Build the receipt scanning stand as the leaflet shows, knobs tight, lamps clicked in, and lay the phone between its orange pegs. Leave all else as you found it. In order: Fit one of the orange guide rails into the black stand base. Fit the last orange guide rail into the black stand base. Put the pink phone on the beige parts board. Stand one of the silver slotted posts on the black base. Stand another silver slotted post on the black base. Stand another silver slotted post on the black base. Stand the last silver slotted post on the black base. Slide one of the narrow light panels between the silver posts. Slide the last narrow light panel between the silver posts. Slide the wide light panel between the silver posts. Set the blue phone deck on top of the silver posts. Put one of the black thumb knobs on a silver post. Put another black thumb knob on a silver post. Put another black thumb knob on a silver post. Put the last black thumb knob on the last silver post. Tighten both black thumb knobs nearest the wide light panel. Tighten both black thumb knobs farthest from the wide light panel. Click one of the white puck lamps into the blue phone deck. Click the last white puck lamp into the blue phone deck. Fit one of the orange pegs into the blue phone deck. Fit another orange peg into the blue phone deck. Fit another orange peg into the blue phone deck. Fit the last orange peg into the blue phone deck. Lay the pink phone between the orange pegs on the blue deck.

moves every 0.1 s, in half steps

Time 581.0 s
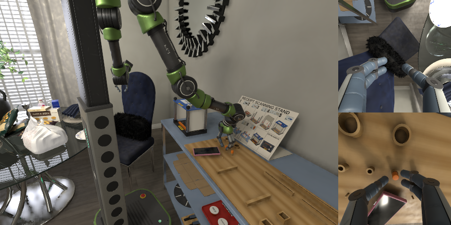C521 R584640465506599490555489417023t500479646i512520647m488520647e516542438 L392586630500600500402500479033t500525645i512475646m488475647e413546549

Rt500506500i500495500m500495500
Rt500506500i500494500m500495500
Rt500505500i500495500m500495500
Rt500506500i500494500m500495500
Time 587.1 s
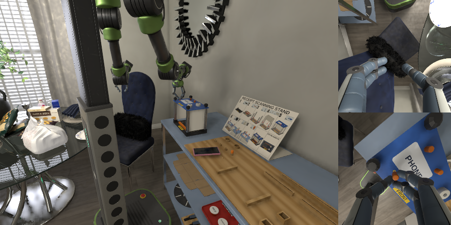C521 R521590567511599497597488480000t500490645i512513647m488502644e499529485 L392587630500600500402500479033t500525645i512475646m488475647e414546549

R500504497
R500508497
R500508497
R500508497
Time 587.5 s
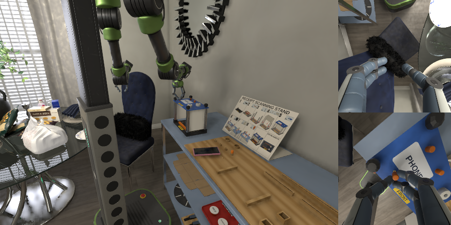C521 R521591567512599497597488480000t500490645i512513647m488502644e499529485 L392587630500600500402500479033t500525645i512475646m488475647e414546549

R498510496
R498512496
R498512496
R500510497
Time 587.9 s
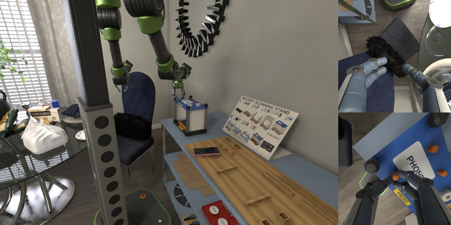C521 R521593567512599497597488480000t500490645i512513647m488502644e499529485 L392587630500600500402500479033t500525645i512475646m488475647e414546549

R500508497
hold
hold
hold
hold
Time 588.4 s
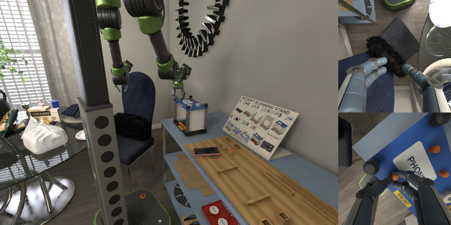C521 R521594567512599497597488480000t500490645i512513647m488502644e499529485 L392587630500600500402500479033t500525645i512475646m488475647e414546549

hold
Rt500504498i500493497
Rt500499500i500499500m500499500
Rt500498500i500501500m500502500
Rt500497500i500502500m500503500
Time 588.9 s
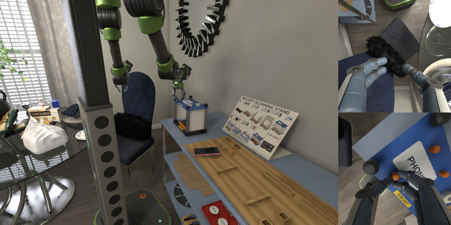C521 R521594567512599497597488480002t500490645i512515648m488502644e499529485 L392587630500600500402500479033t500525645i512475646m488475647e414546549

Rt500496500i500503499m500505500
Rt500491500i500507499m500511501
Rt500486501i500509499m500515502
Rt500486501i500504500m500514503
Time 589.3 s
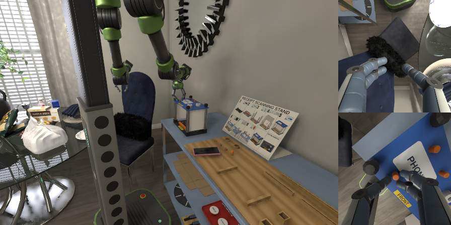C521 R521594567512599497597488480017t500483645i512521647m488512645e499529485 L392587630500600500402500479033t500525645i512475646m488475647e414546549

Rt500488501i500501500m500509502
Rt500490501i500499500m500505501
hold
R498500496t500495501
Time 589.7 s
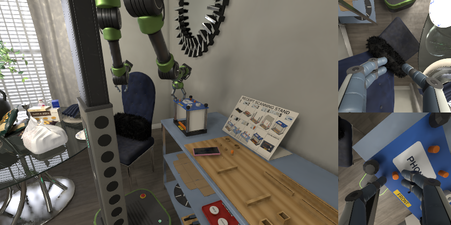C521 R521593567511599497597488480031t500473645i512523647m488521647e499528485 L392587630500600500402500479033t500525645i512475646m488475647e414546549

hold
R498498496t500497501
Rt500498502
Rt500499502
Rt500500501
Rt500501500
Rt500501500
Rt500502500
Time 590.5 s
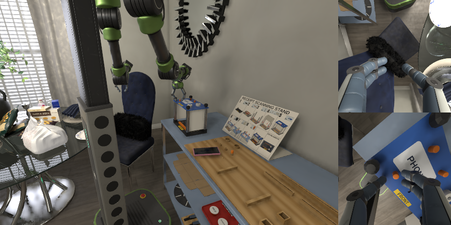C521 R521593567511599497597488480030t500475646i512523647m488521647e499529485 L392587630500600500402500479033t500525645i512476646m488475647e414546549

R500500497t500502500
R501484496t500502500
R504452490500502497500t500502500
R516432471501506499500
R533428438500512500500
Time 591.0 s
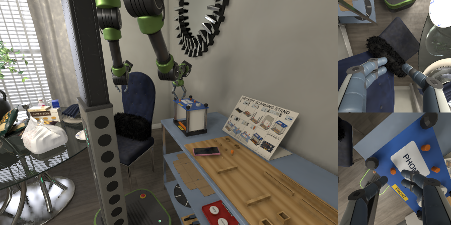C521 R522587566512599497597488478028t500477646i512523647m488521647e499530484 L392587631500600500402500479033t500525645i512475646m488475647e414546549

R554446405500518500500
R567468382500522500500
R572484370500522500500
R575494365499522501500
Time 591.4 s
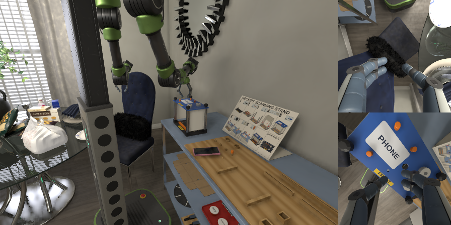C521 R532581549511599496594488468028t500477646i512523647m488521647e500537472 L392586630500600500402500479033t500525645i512475646m488475647e414546549

R576498366500524500500
R578500367503526497500
R578500367507530496500
R576502366508530494500
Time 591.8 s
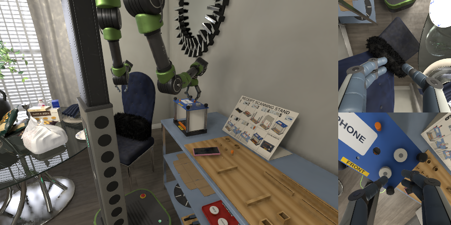C521 R544582529512599497588488454028t500477646i512523647m488522647e500543459 L392587631500600500402500479033t500525645i512476646m488475647e414546549

R576506366508530494500
R576512366505528494500
R575520367504526496500
R574528369501524496500
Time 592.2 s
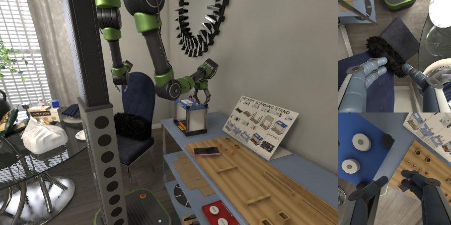C521 R556584508514599499580488441028t500477646i512523647m488522647e498547447 L392586630500600500402500479033t500525645i512476646m488475647e413546549

R571538372499522499500
R571548375496520502500
R568558378493518504500
R565568380490514507500
